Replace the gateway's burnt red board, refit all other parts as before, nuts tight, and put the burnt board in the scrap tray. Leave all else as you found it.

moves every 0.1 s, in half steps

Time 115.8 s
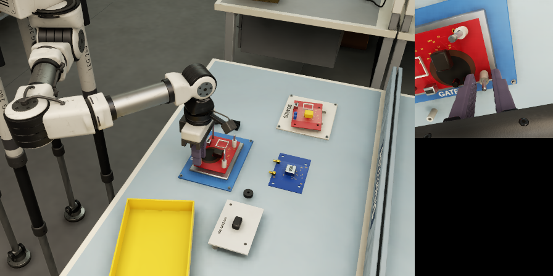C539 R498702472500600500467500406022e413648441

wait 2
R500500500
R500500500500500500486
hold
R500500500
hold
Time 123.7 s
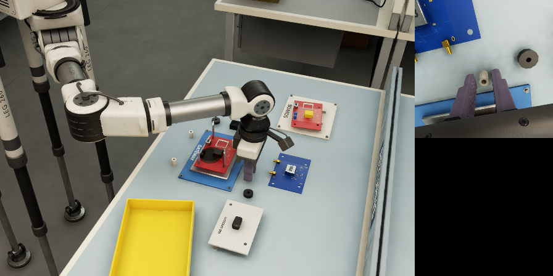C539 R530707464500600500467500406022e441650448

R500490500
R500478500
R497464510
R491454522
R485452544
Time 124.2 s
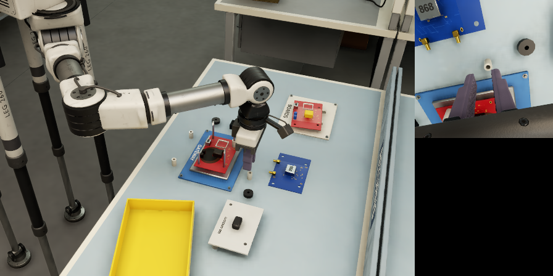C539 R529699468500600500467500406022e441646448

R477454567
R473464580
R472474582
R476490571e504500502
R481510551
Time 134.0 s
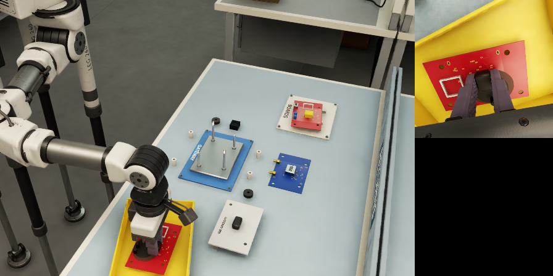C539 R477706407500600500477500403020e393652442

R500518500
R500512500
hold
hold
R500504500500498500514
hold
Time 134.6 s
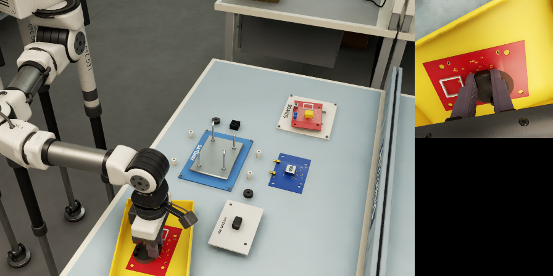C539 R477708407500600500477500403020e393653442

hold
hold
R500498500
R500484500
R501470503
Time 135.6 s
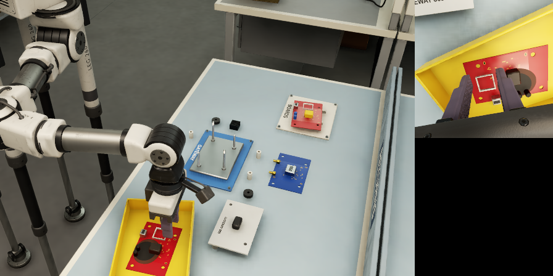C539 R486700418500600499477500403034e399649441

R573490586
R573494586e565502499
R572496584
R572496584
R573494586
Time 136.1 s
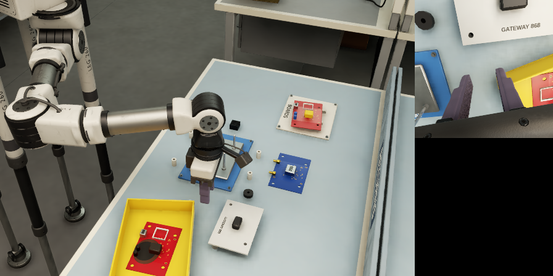C539 R504698439500600500477500403034e415648442

R573496586
R574498584
R574500584
R573500586500498500500
R571500585
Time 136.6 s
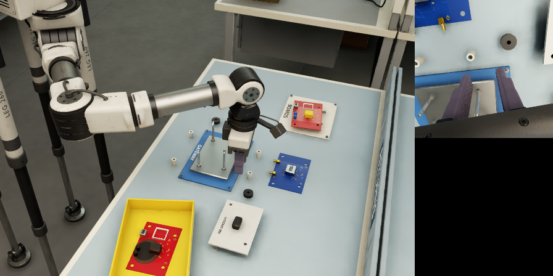C539 R526697464500600500478500402034e437647447

R571500585e580502536
R573500586e586504543
R573500586e581500548
R571500585e581498552
R571502585
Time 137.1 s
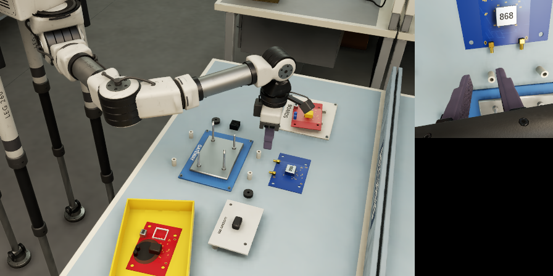C539 R545697488500600500478500402034e460647459

R574502584
R571504585500498500500
R573500586
R571502585
R568502582
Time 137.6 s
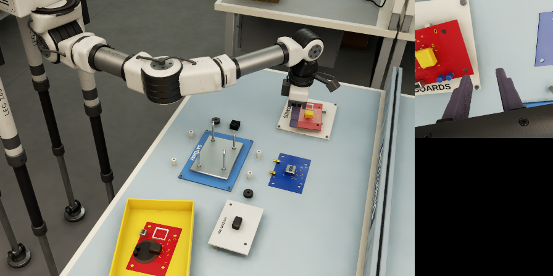C539 R565698511500600500479500402034e480646480

R565502575
R551502559
R535502542
R519502521
R506502505500500500500
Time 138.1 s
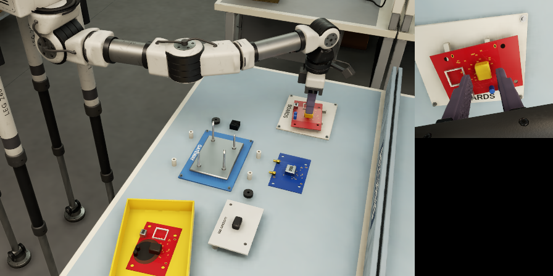C539 R577698525500600500479500402034e490645499

hold
hold
R500508500
R500518500500498500500
R500524500
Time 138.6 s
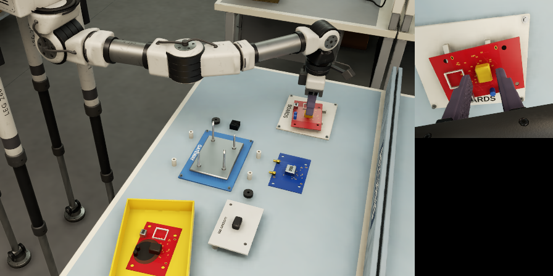C539 R577700525500600500479500402034e490646499

R500522500
R500516500
R500512500
hold
hold
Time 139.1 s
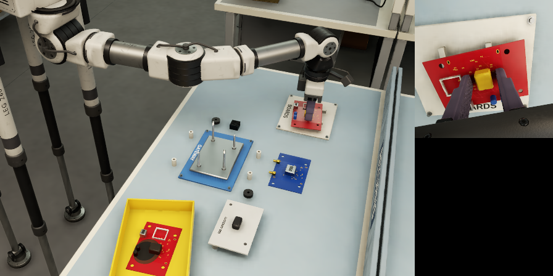C539 R577704525500600500480500402034e490648499

R500500500500500500479
hold
hold
hold
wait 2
R500498500
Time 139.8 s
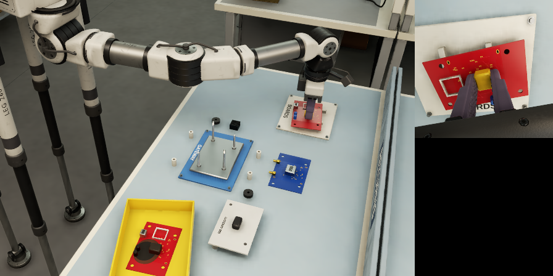C539 R577704525500600500480500402020e490648499

R500482500
R498462499500500500504
R484454487
R465458476500502500500
R442466459501504498500
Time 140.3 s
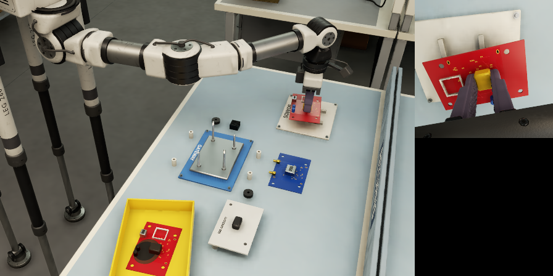C539 R573696523500600499479500402020e488644493

R422470447500504500500
R412474440502506501500
R410480439502506501500
R408484438501506503500
R408488438499506502500
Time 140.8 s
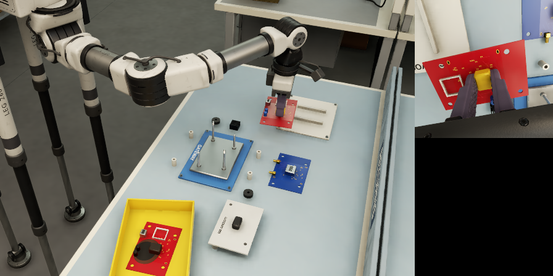C539 R550690507501600500474500403020e469641467

R408490438
R408490438502504501500e414504436
R408492438502506501500e411510441
R408494438499506502500
R412496440499506502500
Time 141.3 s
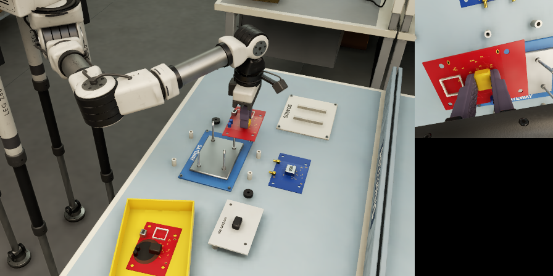C539 R526687491501600500470500405020e445642450

R418500445
R435502456502504501500
R455504470
R479504485
hold
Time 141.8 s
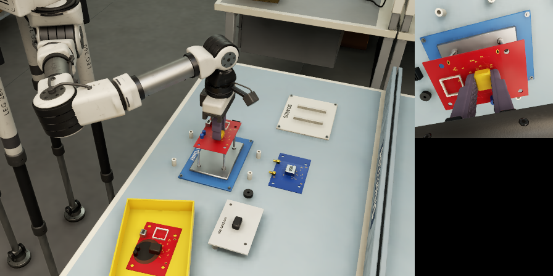C539 R511688481501600500467500406020e428643444

R500500500
hold
hold
hold
R500502500499500502500
R500506500
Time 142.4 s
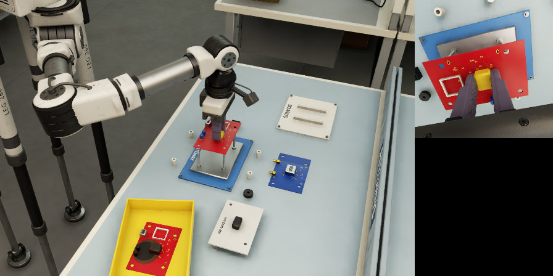C539 R510688480500600500467500406020e428643444

R502510501
R500512500
R500508500
hold
hold
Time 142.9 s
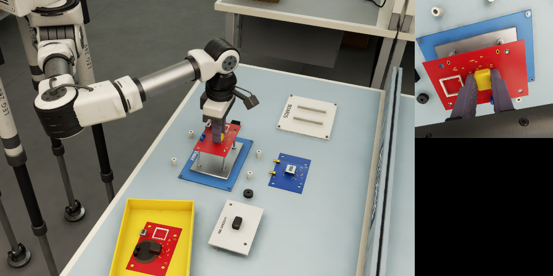C539 R510690480500600500467500406020e428644444

R500516500
R500532500
R500542500
R500542500
R500540500
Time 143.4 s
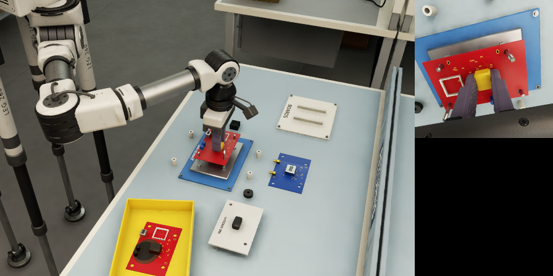C539 R510697480499600500467500406020e428648444

R500536500
R500526500
R500514500
R500506500
hold
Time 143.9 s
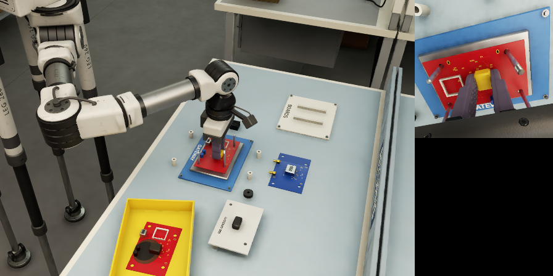C539 R511704480499600500467500406020e428650444

hold
R500502500500500500514
hold
hold
hold
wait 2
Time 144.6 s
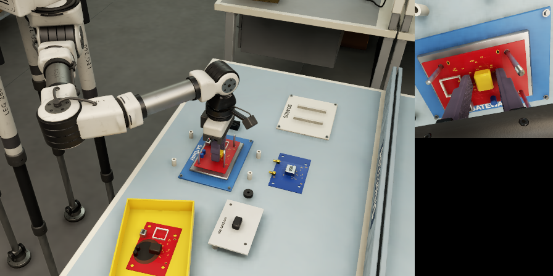C539 R511704480499600500467500406034e428651444

R500490500
R500474500e503492499
R509460500500500500489e513488502
R525452504
R550460507
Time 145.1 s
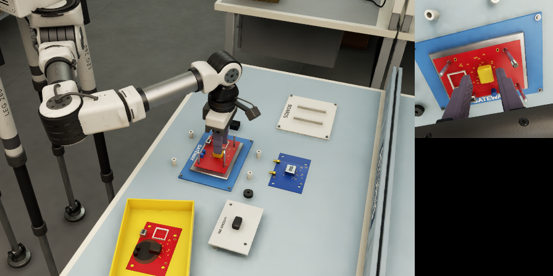C539 R512698480499600500467500406034e431648444

R579480513
R593500516
R591516515
R572526512499500497500
R547532508
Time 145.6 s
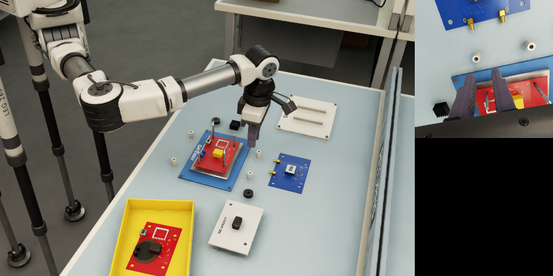C539 R535697484499600500467500406023e450646453

R523526503
R509512500
hold
R500502500
hold
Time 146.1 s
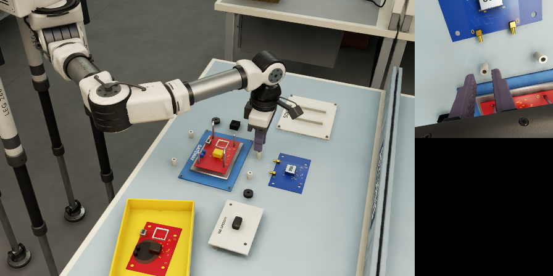C539 R538700485500600500467500406023e453648454

hold
R500512500
R500526500
R500532500
R500528500
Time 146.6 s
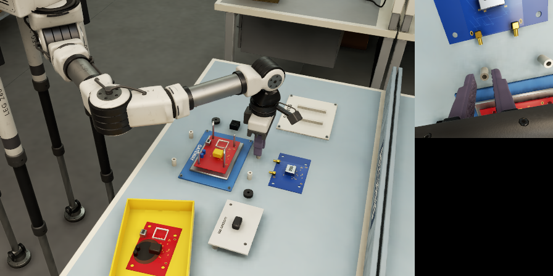C539 R538705485500600500467500406023e452650454

R500514500
R500504500
hold
R500500500500500500486
hold
hold
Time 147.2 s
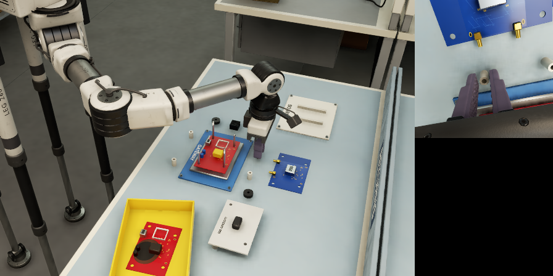C539 R538707485500600500467500406012e452651454

hold
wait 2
R500496500
R500488500
R492470503
R476448508
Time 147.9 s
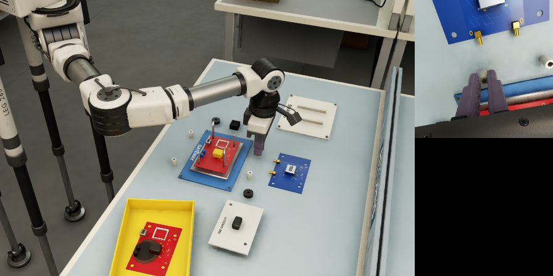C539 R537704485500600500467500406011e452649454

R454434515
R436436521
R436454521e459488479
R450482515e467500486
R470500510
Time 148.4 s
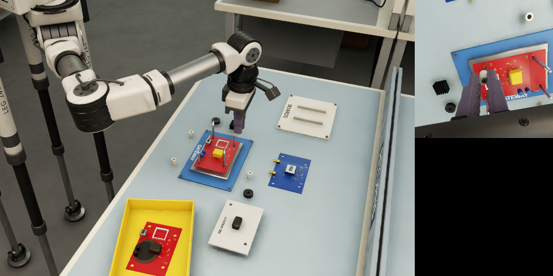C539 R523691490501600500467500406011e442644449

hold
R497496501
hold
hold
hold
R502504501
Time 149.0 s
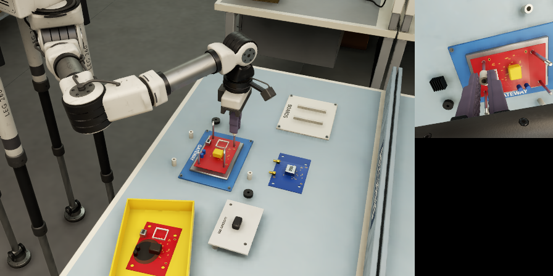C539 R521691490500600500467500406011e441644448

R502508501
R501512498
R501512498
R500510500
hold
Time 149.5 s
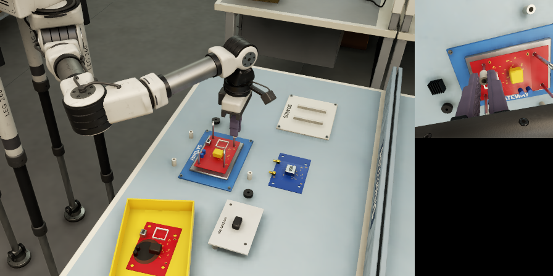C539 R522693490500600500467500406011e442645448

hold
hold
R500524500
R500546500
R500544500
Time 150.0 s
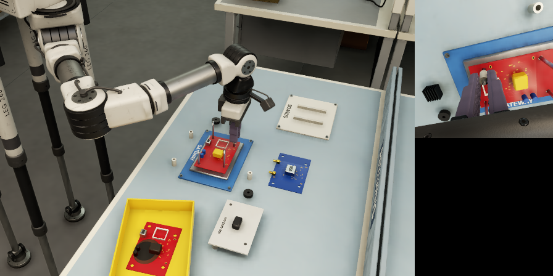C539 R522700490500600500467500406011e441648448

R500528500
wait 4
R501504498500500500511
hold
hold
hold
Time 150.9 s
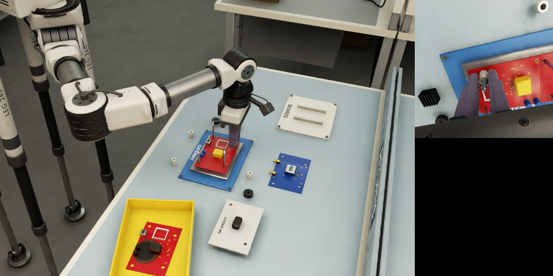C539 R521702490500600500467500406021e441649448

hold
R500498500
R500482500
R500456500
R504448493
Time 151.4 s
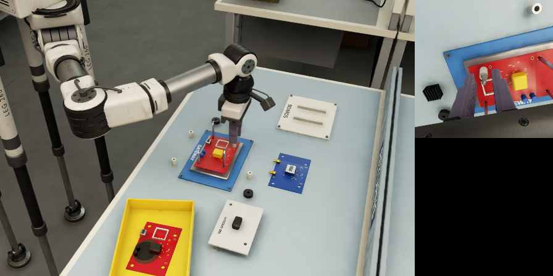C539 R522696490500600500467500406022e441647448

R506462479
R515486458
R524508434
R529522421
R528530418
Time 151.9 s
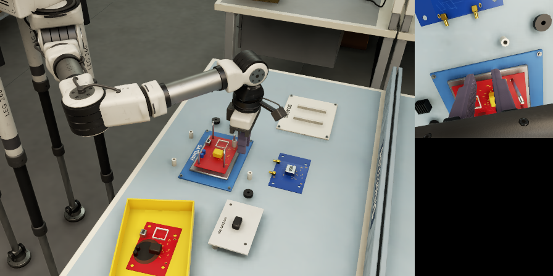C539 R527696474500600500467500406022e441645448

R524530429
R517524448
R511514470
R505504487
hold
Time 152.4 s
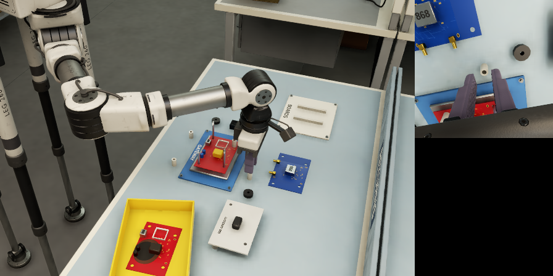C539 R531700464500600500467500406022e441648448

R500500500
hold
R500508500
R500520500
R500530500
R500530500
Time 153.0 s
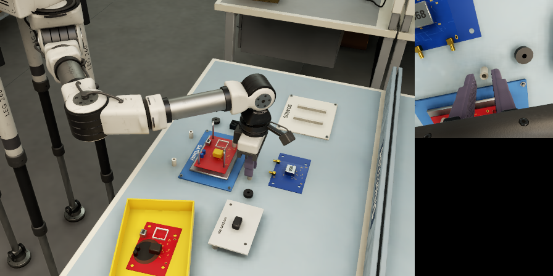C539 R531704464500600500467500406022e441649448

R500522500
hold
hold
R500500500500500500486
hold
hold
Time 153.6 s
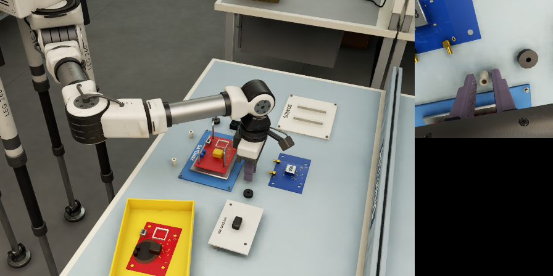C539 R531707464500600500467500406022e441651448

hold
hold
hold
R500498500
R500492500e502506501
R499482502e500500500
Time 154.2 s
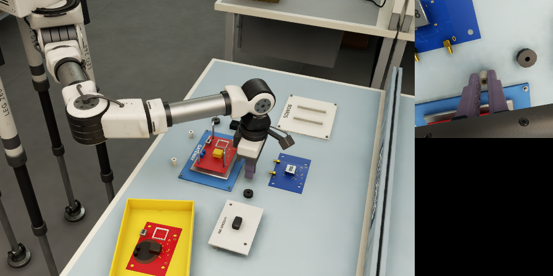C539 R531706464500600500467500406011e441651448

R492464503
R481444506
R465432511
R452430516
R446440518
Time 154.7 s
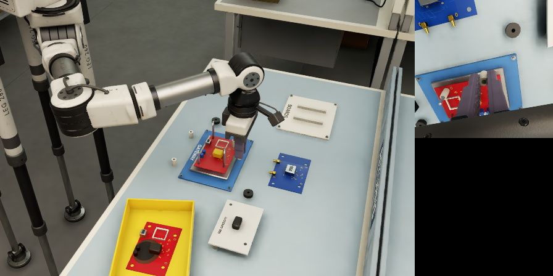C539 R522690467500600499467500406011e436644446

R447456516
R460478513
R473496509
hold
R497502501
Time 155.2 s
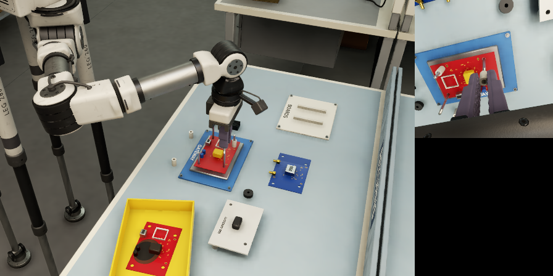C539 R514686470500600500467500406011e428642444

hold
hold
R500504500
R501506498
R501510498
R501512498
